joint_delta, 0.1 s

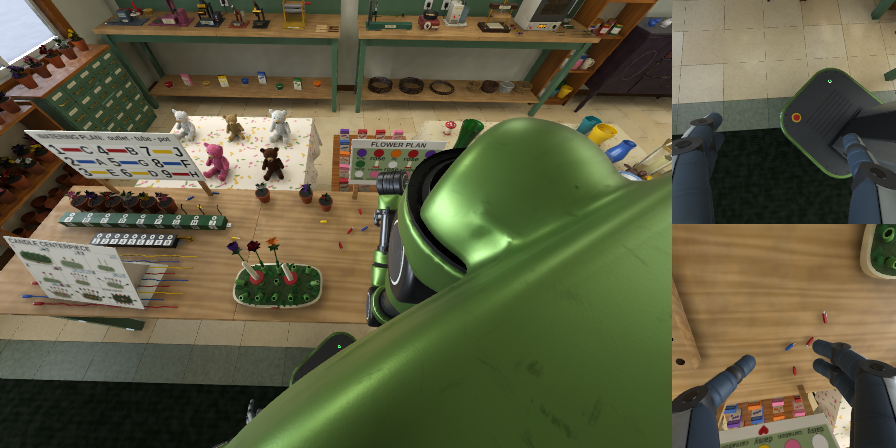R joints 47 -3 124 -32 -109 -110, 315 -510 1094, 15 7 -99, 62 77 15, 62, tips 0 -40 145, 12 39 147, -12 39 147. L joints 68 -14 55 0 -87 -41, 160 231 706, 30 -34 -89, -78 -62 -3, 126, tips 0 75 145, 12 -74 147, -12 -74 147. Torso joints 816. Base. Head -42 57. Camera 108 -54 1810, 39 -36 -85, -67 -75 1

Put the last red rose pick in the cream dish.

R591535459476507506501t500500500i500500500m500500500 B500500500
